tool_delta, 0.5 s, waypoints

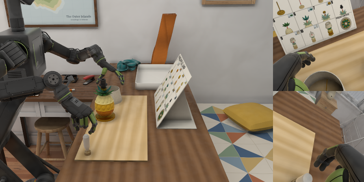R -210 523 899, 0 100 0, 96 0 -28, 42, tips 15 18 124, 24 75 125, 7 76 125, -10 40 66, -22 39 59. L -161 536 1434, -4 91 -42, -100 0 9, 96, tips 15 25 115, 21 -119 116, 4 -119 118, -12 -120 114, -28 -115 94. Base. Camera 650, 0 38 93, 100 1 0

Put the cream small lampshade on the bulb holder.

R500500500500500500499t499499500i500500500l500500500 L484502541500500500500t500500499i500499500m500500500r500500501l500499499 B500500500
